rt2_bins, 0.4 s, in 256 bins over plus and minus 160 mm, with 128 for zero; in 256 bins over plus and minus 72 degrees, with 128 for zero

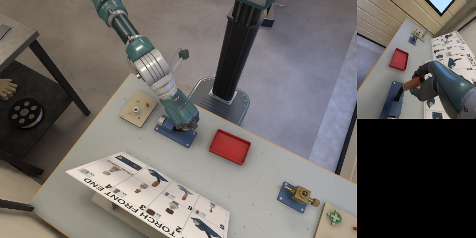R 513 33 154, 0 1 -100, 22 98 0, 18, tips 16 29 124, 24 63 125, 7 61 126, -10 41 58, -21 40 52. Camera 801 180 863, -36 -21 -91, -50 86 -1

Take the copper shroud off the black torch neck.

0 128 128 133 128 128 128 247 126 119 134 128 133 130 128 133 131 128 129 127 128 129 127
